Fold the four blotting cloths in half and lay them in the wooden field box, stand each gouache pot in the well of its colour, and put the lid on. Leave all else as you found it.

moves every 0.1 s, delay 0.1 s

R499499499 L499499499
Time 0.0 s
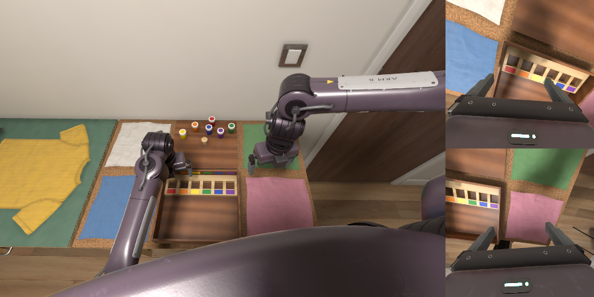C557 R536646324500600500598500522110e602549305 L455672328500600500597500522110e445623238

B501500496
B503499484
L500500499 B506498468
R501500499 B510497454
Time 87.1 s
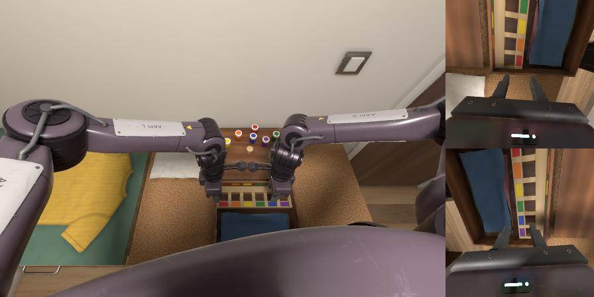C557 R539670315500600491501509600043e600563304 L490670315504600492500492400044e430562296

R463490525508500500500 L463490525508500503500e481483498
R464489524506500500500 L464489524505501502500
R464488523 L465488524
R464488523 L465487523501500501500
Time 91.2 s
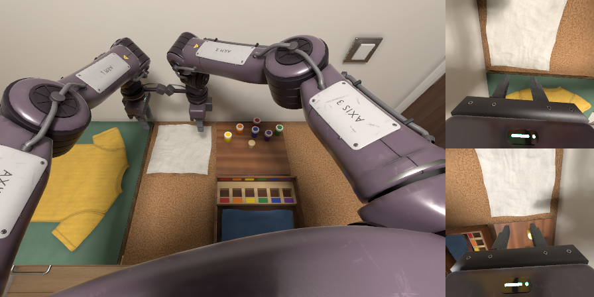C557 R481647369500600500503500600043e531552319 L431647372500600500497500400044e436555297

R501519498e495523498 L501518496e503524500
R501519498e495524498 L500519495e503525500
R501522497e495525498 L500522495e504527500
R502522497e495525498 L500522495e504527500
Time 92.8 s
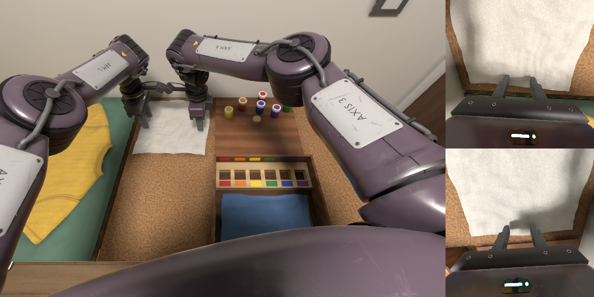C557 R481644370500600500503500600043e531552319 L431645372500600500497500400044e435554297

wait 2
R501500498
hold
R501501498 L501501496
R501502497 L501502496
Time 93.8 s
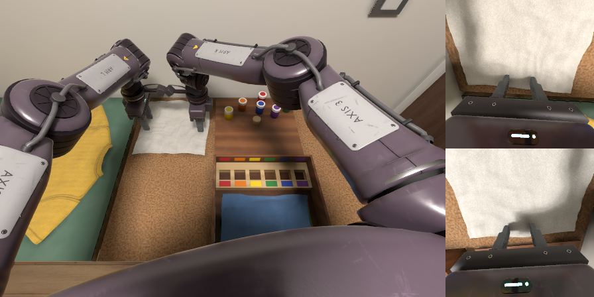C557 R481647370500600500503500600043e530554319 L431648372500600500497500400044e436557297

R501507497501500501500 L501507495
R501504497 L501505495
R501505498
hold
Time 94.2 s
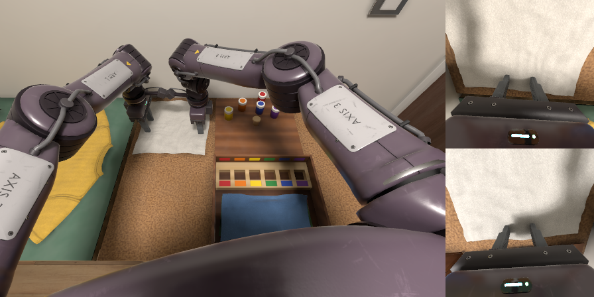C557 R480650370499600501503499600043e530556319 L431650372500600501497501400044e437559297

hold
R501505498500500500497 L501505495500500500497
hold
hold
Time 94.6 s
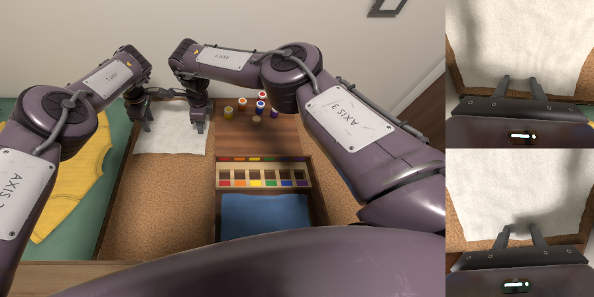C557 R480650370500600500503500600043e529556319 L431650373500600501497501400044e437559297

hold
L501505496500501500497
hold
L501505497500500500497
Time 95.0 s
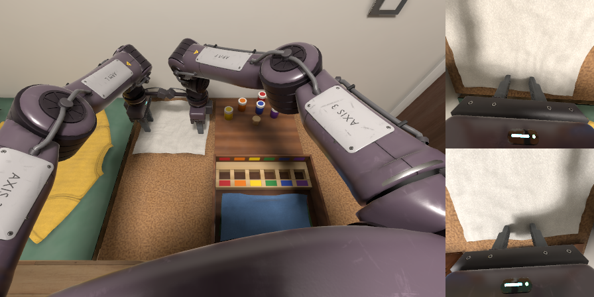C557 R480650370500600500503500600043e529556319 L431650372500600500497500400039e436558298

R501505498
R501505498500500500497 L501505498500500499497
hold
R501505499500500500497 L501505498500500500497
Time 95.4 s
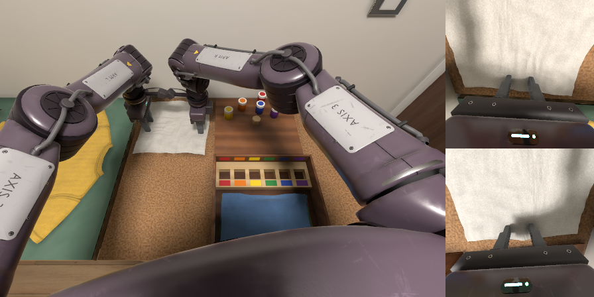C557 R480650370500600500503500600040e529556320 L431650372500600500497500400036e437559298

hold
R501505499500500500497 L501505497500500500497
hold
R501505499500500500497 L501505497500501500497
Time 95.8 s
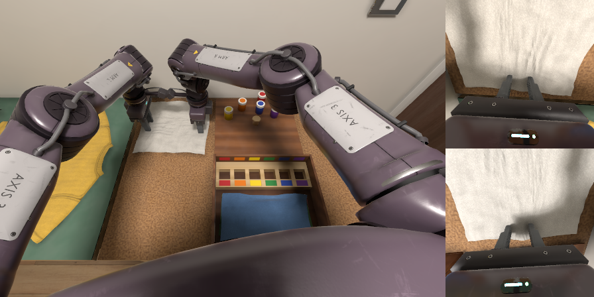C557 R480650370500600500503500600036e529556319 L431650372500600500497500400033e437559298

hold
R501505499500500500497
L501505498500500499497
R501505498500500500497
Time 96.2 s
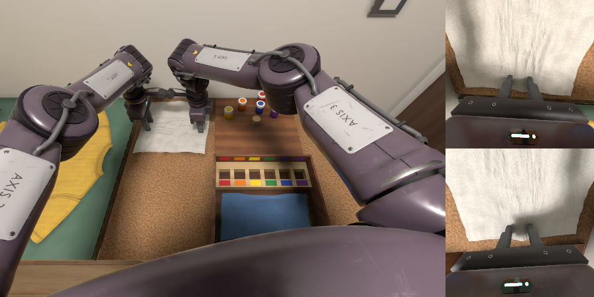C557 R480650370500600500503500600033e528556319 L431650372499600500497500400029e437559298

L501505497500500500497
R501505499500500501497
L501505497500500500497
R501505499500500500500
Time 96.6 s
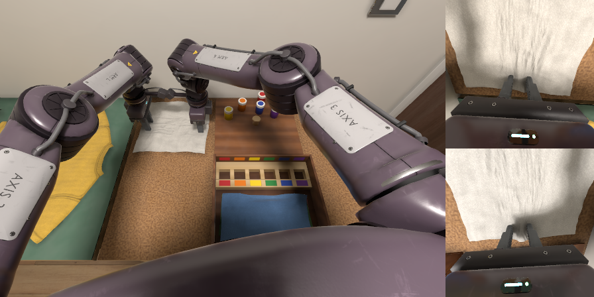C557 R480650370500600500503500600030e529556320 L431650372500600500497500400026e437559298

R501505499500500500497 L501505498500500500497
hold
L501505497500501499497
R501505499500500500497
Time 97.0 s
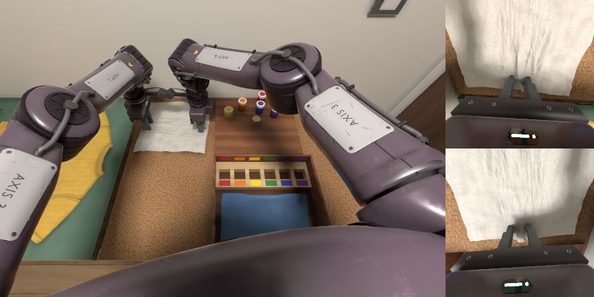C557 R480650370500600500503500600028e529556320 L431650372499600500497500400023e437559298

L501505497500500500497
R501505499500500500497
hold
R501505498500500500497 L501505497500500500497
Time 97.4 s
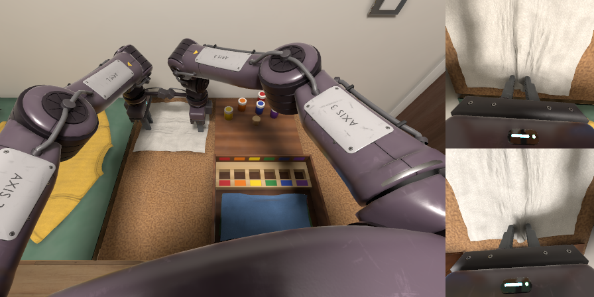C557 R480650370500600500503500600025e529556319 L431650372500600500497500400021e437559298

hold
R501505499500500500497 L501505498500500499497
hold
R501505499500500500497 L501505498500501500497
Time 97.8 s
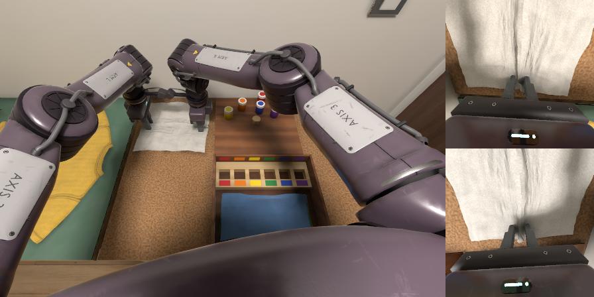C557 R480650370500600500503500600021e528556319 L431650372500600500497500400018e437559298

hold
R502505499500500500497 L501505497500500500497
hold
L501505497500500500497
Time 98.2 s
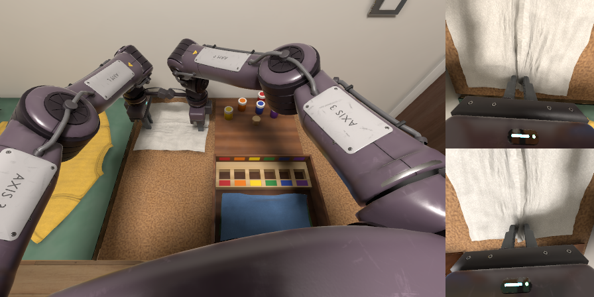C557 R480650370500600500503500600018e528556319 L431650372499600500497500400015e437559298

hold
R501505499500500500497
hold
R501505499500500501497
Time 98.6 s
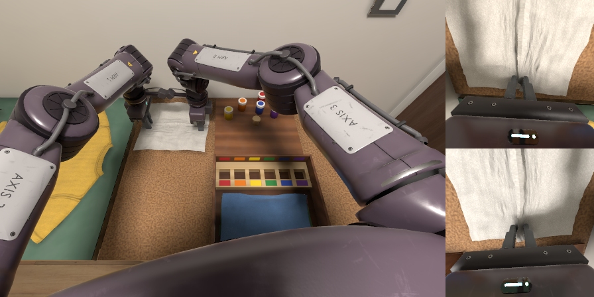C557 R480650370500600500503500600017e528556319 L431650372499600500497500400013e437559298

hold
R502505499500500500500
R502505499500500500492 L501505497500500499493
R502505499500500500492 L501505497500500499493
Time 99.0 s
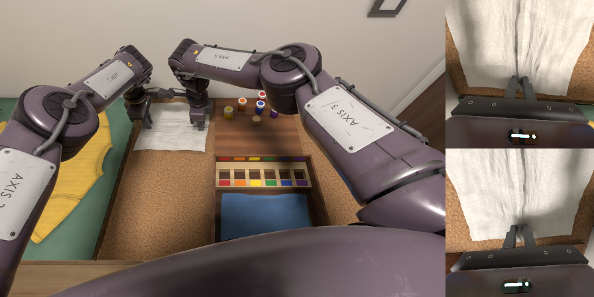C557 R480650370500600500503500600008e529556320 L431650372499600500497500400013e437559298

L501505497500500500493
hold
hold
hold
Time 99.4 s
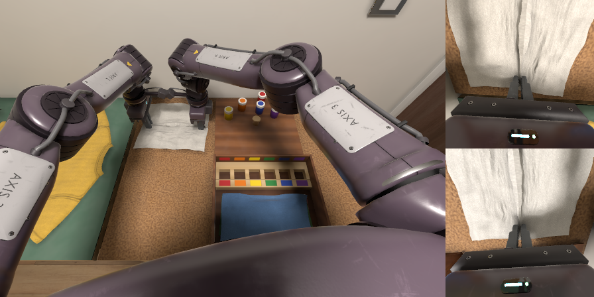C557 R480650371500600501503499600005e529556319 L431650372500600500498500400005e437559298

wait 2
R502504497 L501504497500501500490
R502501497e496500498 L501501497e503502500
R501495497e495495498 L501495497e503496499
R501487497500500500495e496488498 L501487497e502489500
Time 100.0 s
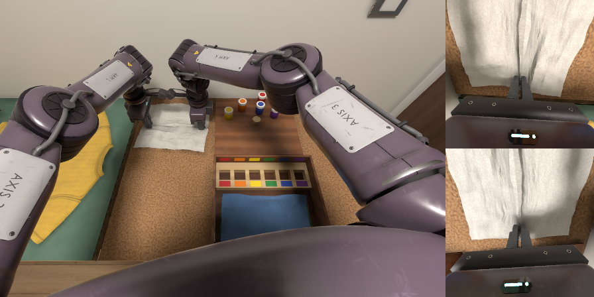C557 R480651369500600500503500600004e530557318 L431651372500600500497500400003e437559297

R502479497e496482499 L500479496e502483500
R502474497e496479498 L500473495e501479500
R502471497e495477498 L501471495e501477500
R502473498e495478498 L500473495e502479500
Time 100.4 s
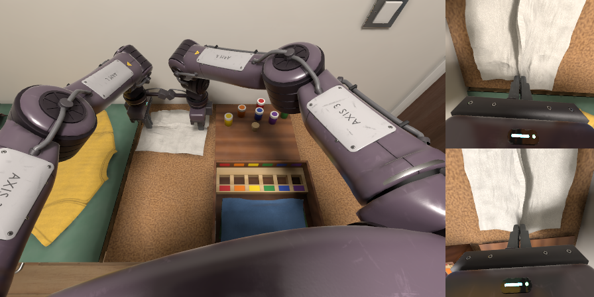C557 R481650369500600500503500600002e530557319 L431650372500600500497500400002e437560297

R502476498e494480498 L500475496e502481500
R501479498e494482498 L500477496e503482500
R501479498e494482498 L500478495e503482500
R501478497e493482498 L501478495e503483500
